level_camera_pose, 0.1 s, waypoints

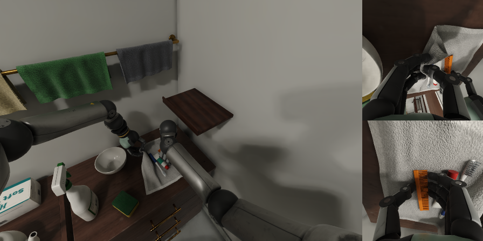R -54 685 462, 0 100 6, -63 5 -78, 25, tips 0 -23 145, 23 19 146, 0 19 147, -23 19 147. L -217 651 476, 31 95 3, 80 -27 54, 2, tips 0 11 144, 23 6 143, 0 -9 147, -23 2 144. Base. Head -8 42. Camera 706, 0 67 74, 100 0 0
R487671365500600506437505422025t500500500i500500500m500500500r500500500 L446663369531595503580473554002t500500500i500500500m500500500r500500500 B500500500 E500500

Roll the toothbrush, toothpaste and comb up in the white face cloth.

R487672365500600507438506422024t500502499i500499500m500498500r500500499 L446663369529596503580474554000t500487494i500501499m500510496r500501499
